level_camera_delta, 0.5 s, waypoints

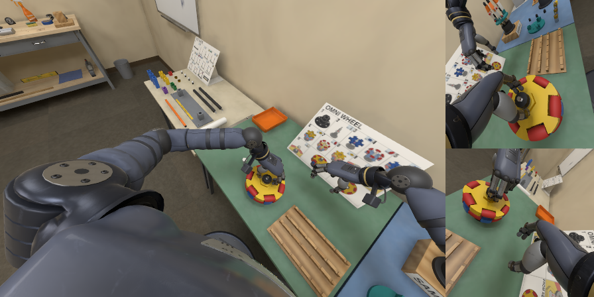R 389 542 229, 0 100 0, -57 0 82, 62, tips 15 8 124, 24 85 125, 6 85 125, -10 40 66, -21 40 60. L 184 570 258, 0 100 -1, -93 0 38, 45, tips 15 -16 125, 24 -76 125, 6 -76 126, -10 -41 61, -21 -39 55. Base. Camera 1521, 0 81 58, 100 0 0

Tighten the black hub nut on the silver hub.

R500500500500500500501t500500500i500500500m500501500l501500499 L499501501500383500487t500489500i500509500m500510500r500501504l501500504 B500500500
